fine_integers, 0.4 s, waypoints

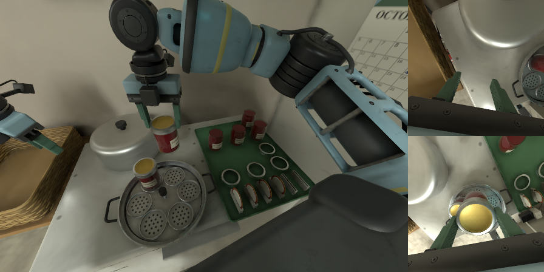R 498 -59 265, 0 0 -100, -42 -91 0, 70. L 606 255 204, 13 -11 -99, -67 -74 -1, 58. Base. Camera 177 -34 495, 67 -30 -68, -41 -91 0
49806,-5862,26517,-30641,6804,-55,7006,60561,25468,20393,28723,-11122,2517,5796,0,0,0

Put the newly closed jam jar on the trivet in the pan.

43212,7915,22304,-31208,2638,27,6033,60546,25467,20423,28718,-11120,2534,5796,6,10,0
